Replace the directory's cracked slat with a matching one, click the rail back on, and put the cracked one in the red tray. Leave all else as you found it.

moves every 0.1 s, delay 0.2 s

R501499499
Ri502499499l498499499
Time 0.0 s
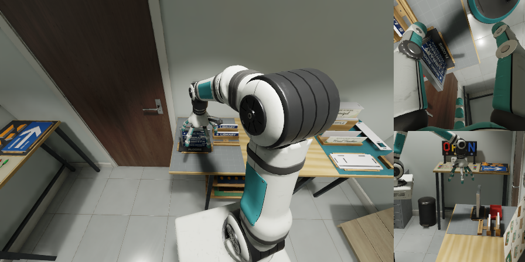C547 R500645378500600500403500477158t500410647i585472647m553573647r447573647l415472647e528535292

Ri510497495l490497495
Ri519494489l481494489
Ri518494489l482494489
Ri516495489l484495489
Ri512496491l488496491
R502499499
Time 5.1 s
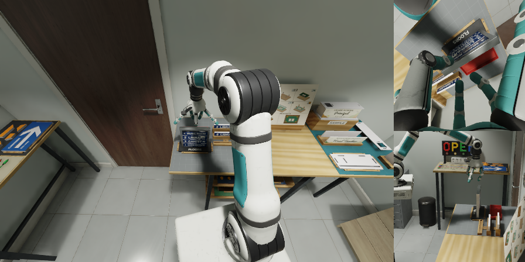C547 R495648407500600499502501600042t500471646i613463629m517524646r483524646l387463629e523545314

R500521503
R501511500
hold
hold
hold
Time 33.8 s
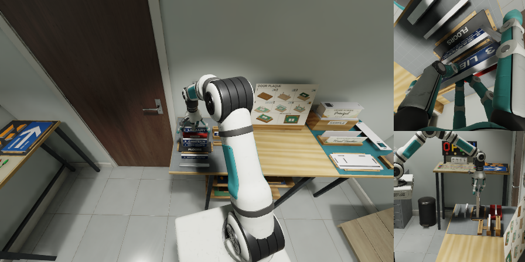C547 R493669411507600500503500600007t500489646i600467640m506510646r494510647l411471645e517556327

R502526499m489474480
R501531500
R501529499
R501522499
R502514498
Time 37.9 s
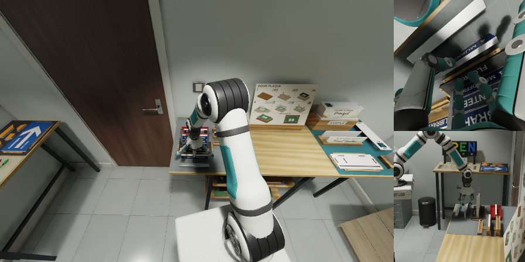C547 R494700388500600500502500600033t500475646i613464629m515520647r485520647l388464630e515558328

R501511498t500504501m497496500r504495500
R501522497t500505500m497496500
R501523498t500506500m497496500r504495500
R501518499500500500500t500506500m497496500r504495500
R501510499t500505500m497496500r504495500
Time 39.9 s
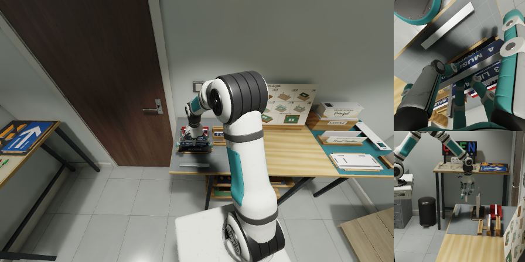C547 R493675391500600500502500600007t500488646i599468640m506509645r495509646l401468640e519548317

R502464533500500498500l505502503
R502477538500500498500i497501502l504501502
R502496533i497501502
R502511523
R502516511i499500500l502501501
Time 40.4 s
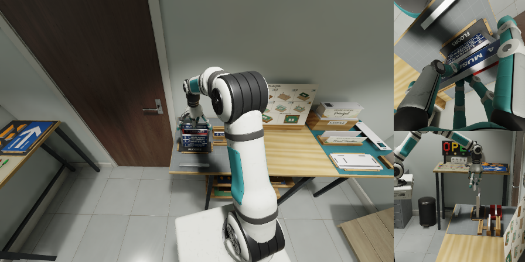C547 R494656407504600499502501600007t500488646i593470644m506509645r495509646l409470644e520548318

R501513502
R501507499
Ri499501500r515473477
hold
hold
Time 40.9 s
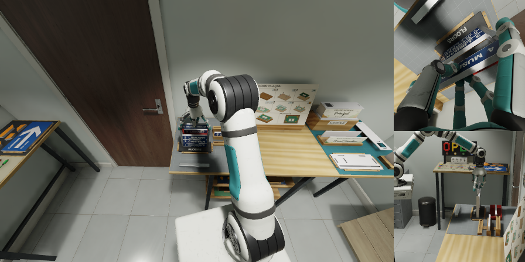C547 R494662411504600499502500600007t500488646i591470644m506509645r495509646l411471645e519554324

R501501499500500498500
R501503499499500496500
R501505499499500497500
R501505499
R501503499
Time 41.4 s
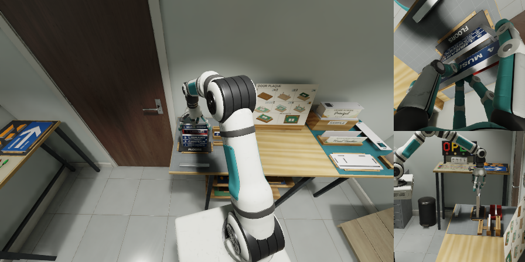C547 R494664411507600499502501600007t500488646i589471645m506509645r494509646l411471645e518554325

R500502499
R499501499
R499501499
R500502499
R501503499
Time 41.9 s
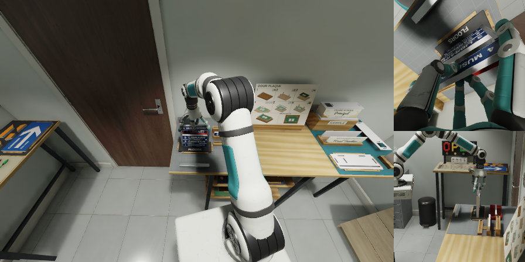C547 R493665411508600499502501600007t500488646i589471645m506509645r494509646l411471645e517556326

R501504499
R501505499
R501506499
R502506499
Rm487477480
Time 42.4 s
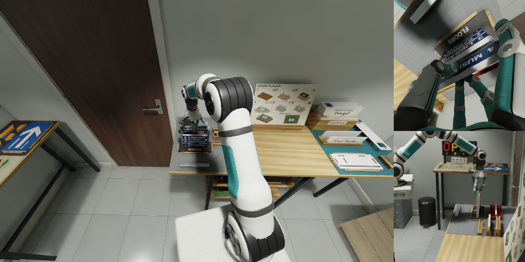C547 R493668411508600499502501600007t500488646i589471645m506509645r494509646l411471645e517556327

hold
hold
R501499499
R501500499r514473477
R502506499500500502500
R503511499500500504500
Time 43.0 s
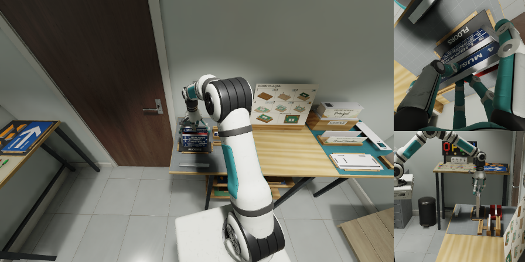C547 R494669411508600499502501600007t500488646i589471645m506509645r494509646l411471645e517557327

R502515499
R502515499
R501512499
R502506499
R502502499
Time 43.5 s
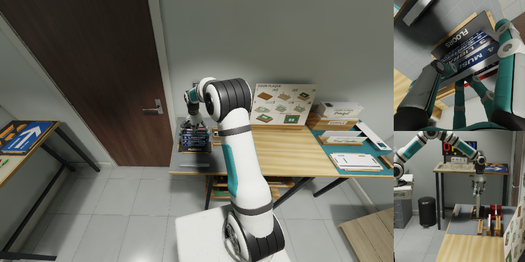C547 R494676411504600498502501600007t500488646i589471645m506509645r494509646l411471645e517559329

hold
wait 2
R501500499t500518489m493487492r507485490
Rt500501500m500499500r500499500
Rt500499500m500501500r500501500
R501499499m500500499
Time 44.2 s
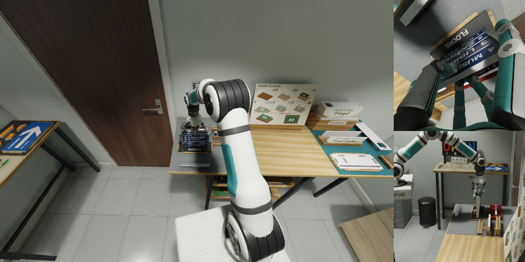C547 R494678411504600499502501600007t500487646i589471645m506509645r494509646l411471645e517560330

R501491499t500500499m500500499r500500499
R501480499t500500499m501500499r499500499
R501469498t500496499i502499499m503503499r497503499l498499499
R502467495t500491499i511496494m505507500r494508499l488496493
R501479484t500487500i516495491m507510501r491511500l485495491
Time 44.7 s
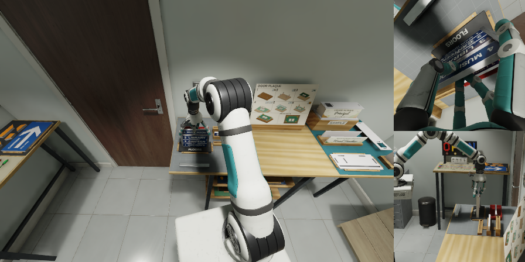C547 R494672411504600499502501600013t500485646i590471645m508511645r493511647l411471645e517558329

R501495472500500501500t500489501i515495490m508510502r492511501l485495491
R500507462500500502500t500494501i512496491m505507501l488496491
R500513455i508497493r497503501l491497492
R500519453500500501500i506498495r499501500l494498494
R501524456500500502500l496499496
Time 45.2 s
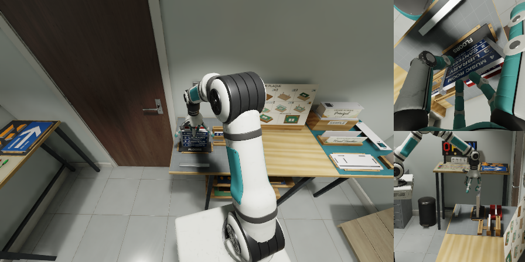C547 R493668398503600499502501600041t500471647i608465633m516523646r483523647l393465634e519549319

R501529460500500502500
R501534465
R501540472
R501544480
R501542488i500500499
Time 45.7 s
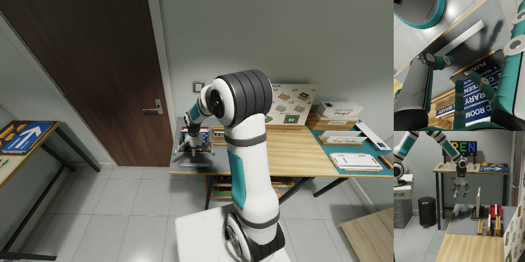C547 R493684377501600500502500600042t500471647i612463630m517523646r483524647l388464629e519545313

R501535494
R502525497i501500499
R502515499
R501506500
R501501499
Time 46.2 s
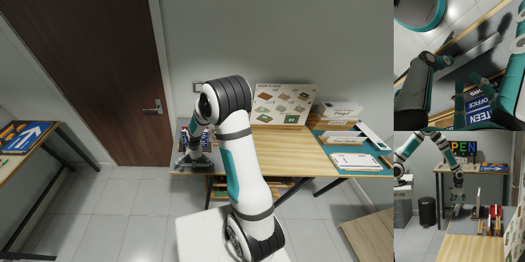C547 R493703372501600499502501600042t500471647i613463629m517523646r483524647l388464629e514553322

hold
hold
R501508499t500502500m500499500r501499500
R500518499501501501500t500505500m498497500r503496500
R500521499t500505500
R501517499t500505500m497497500r503496500
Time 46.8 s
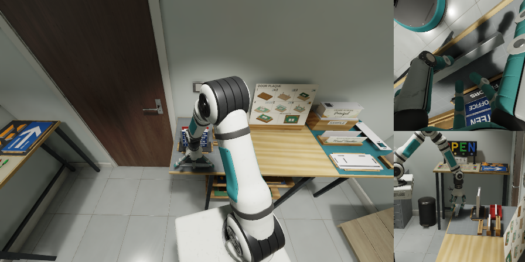C547 R493705372501600499502501600042t500471647i613463629m517523646r483524647l388464629e513555324

R501509499t500505500m497496500r503496500
Rt500505500r503496500
Rt500505500m498496500r503496500
Rt500505500m497496500r503496500
Rt500501500m497496500r503495500
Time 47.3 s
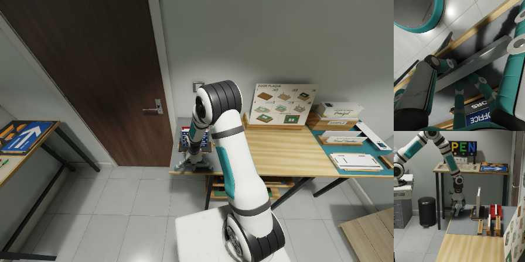C547 R493713372500600500503500600029t500478647i613463629m514519646r487518647l388464629e511560328

R501498500m499498500r500499499
R501489500t500515492i497501502m494491494r507490493l501500501
R501478500t500528482i494502505m488483487r513481486l503500502
R502463501t500535473i494502505m483476480r518475479l505501504
R502452503t500533474i494502505m485476481r516475479l506502505
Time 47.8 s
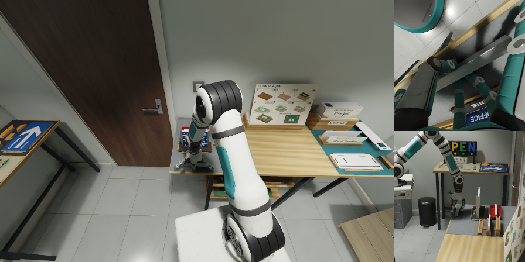C547 R493711372500600500503500600022t500481647i612464630m511515647r489515647l388464629e512558327

R502448506t500532475i494502505r514474480l506502505
R501449510i494502505m488476482r512474480l506502505
R501451516i494502504l506502504
R501453522i494502504m489475482r512473481l506502504
R502456528i493502504l506502504
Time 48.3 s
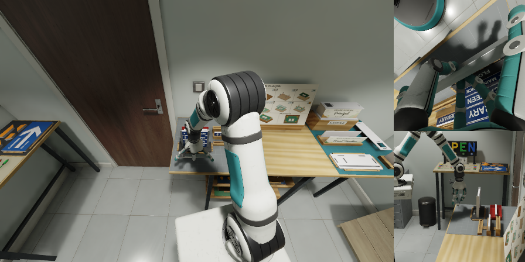C547 R493687376500600500503500600017t500484646i603467637m508515645r493515645l396466636e518546314

R502461534i493502504r511473480l505502503
R502467539i493502504m490475482l505502503
R503473542i493502503l505502503
R503477543
R502482540500499500500m490474482r510472480l504501502
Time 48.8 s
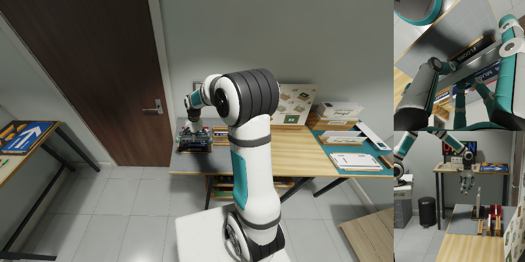C547 R493665392500600500503500600017t500484646i594470643m508515645r493515645l404469641e521545313

R502497530m491474482l504501502
R502511519
R501515509
R501512502r509472481l502501501
R501506499
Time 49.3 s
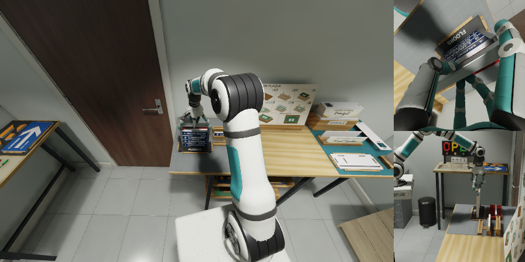C547 R494661410500600499502501600017t500484646i589471645m508515645r492515645l409470644e520552323

hold
Rm492474483r508472481
hold
R502500499
R502503499m493474483
R501506499500501501500
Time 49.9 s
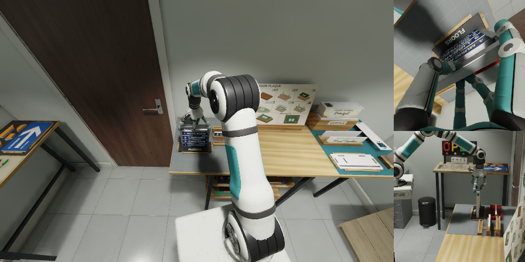C547 R494664411500600500502500600017t500484646i589471645m508515645r492515645l411471645e519554325

R501506499m494474483r507472481
R502505499
R502504499
R501504499
R501504499m495474484r506472482
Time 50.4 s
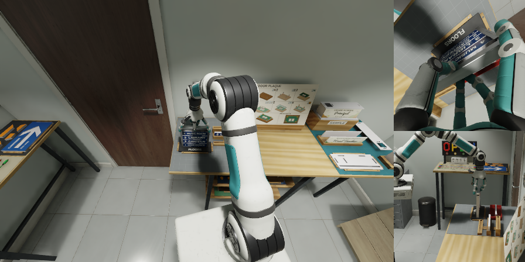C547 R494668411499600500503500600017t500483646i589471645m508514645r492514645l411471645e519555326

R501504499
hold
R501501499
Rm496474484r505471482
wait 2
R501505499
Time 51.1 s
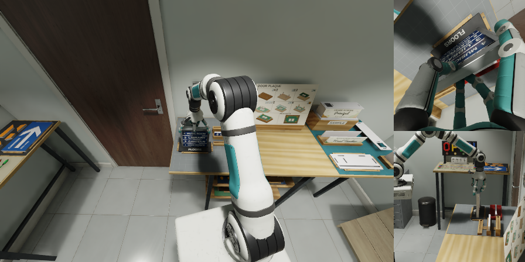C547 R494669411499600500503500600017t500483646i589471645m509514645r492514645l411471645e519555327

R501508499
R501510499m497474485r504471483
R501512499
Rm486478482r516476480
hold
R501506499
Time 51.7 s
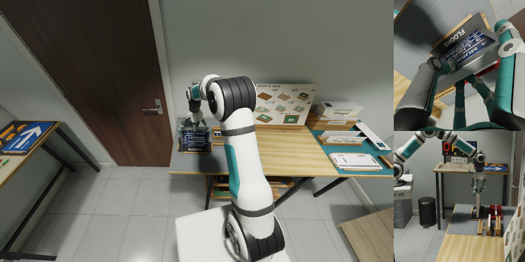C547 R493670412499600500503500600017t500483646i589471645m508514645r492514645l411471645e518556328

R501501500
R501500500
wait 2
R501499500
R501497500
R501496500
hold
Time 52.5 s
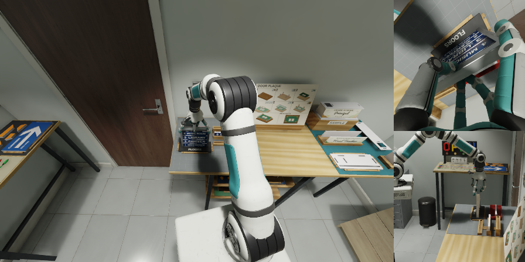C547 R494670411499600499503501600017t500484645i589471645m507515644r494515645l411471645e519556327

hold
R501498500t500517489m493487492r507486491
R501499500t500499500m500499500r500499500
Rm500501500r500501500
R501498499m500501500r500501500
R501490499t500501499m500501499r500501499
R501479498t500500499i502499499m501501499r499501499l498499499
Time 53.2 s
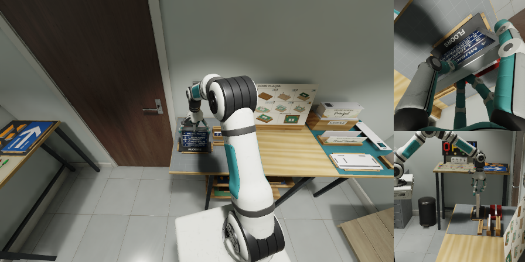C547 R494670411499600500503500600019t500481646i589471645m508516645r493516646l411471645e519555327

R502466494t500496499i504499498m504504500r496504500l496499498
R502460487t500491500i514496493m508507501r492507501l488496494
R501463475t500488501i514496492m510509502r490509501l487496492
R500472464t500487501i516495489m510510502r490509501l485495490
R500480461t500488501i512496491m509510501r491509501l488496491
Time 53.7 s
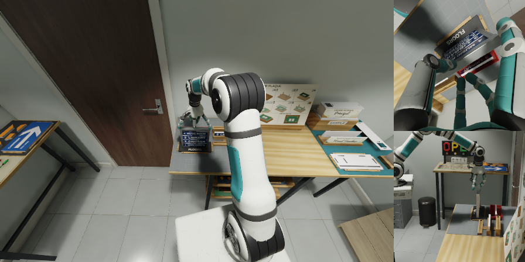C547 R494657409499600500503500600030t500477645i594470643m511520645r489520646l406470643e521550320

R501485466t500488500m508510500r492510500
R501490476t500489500i505498496m508510500r492510500l494498495
R501494485t500489500m508510500r492510500
Rt500489500m507510500r493510500
R502499497t500488500m507510500r493510500
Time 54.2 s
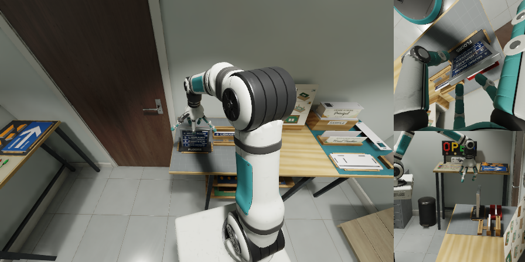C547 R493646392499600500503500600068t500458646i612464630m525534646r476534646l390464631e524540305

Rt500488500m507510500r493510500
Rt500488500m507510500r493510500
Rt500489500m507510500r493509500
Rt500489500m507510500r493509500
Rt500489500m507509500r493509500
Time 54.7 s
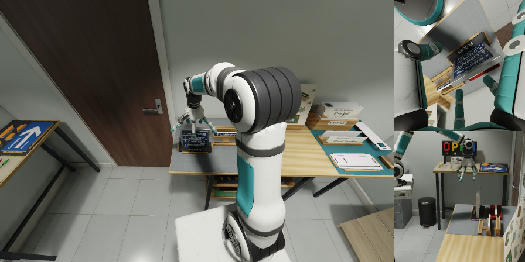C547 R493646390499600500503500600104t500440647i612463630m535549647r465548647l388464629e524539303

Rt500489500m507509500r493510500
Rt500489500m507509500r493510500
Rt500488500m507509500r493510500
Rt500490500m507509500r493509500
Rt500491500m505507500r495507500
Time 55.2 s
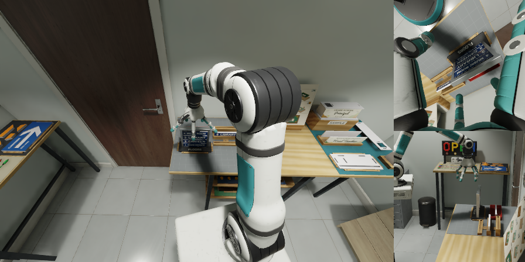C547 R493646390499600500503500600139t500423647i612463630m546563647r455562647l388464629e524539303

Rt500495500
hold
hold
hold
hold
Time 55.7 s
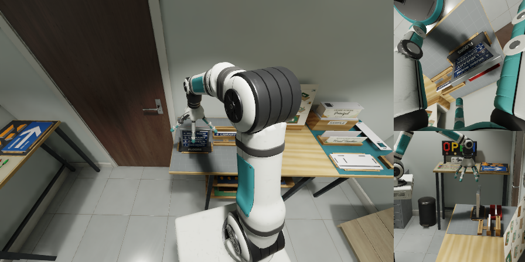C547 R493646390499600500503500600158t500410647i612463630m553573647r447573647l388464629e524539303

hold
hold
hold
hold
hold
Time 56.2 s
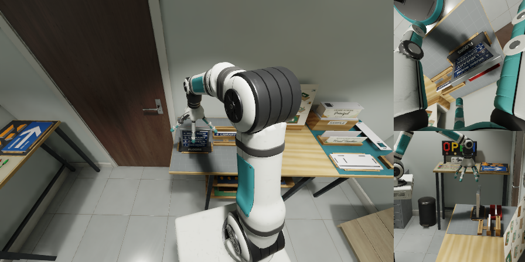C547 R493646390499600500503500600158t500410647i612463630m553573647r447573647l388464629e524539303

done
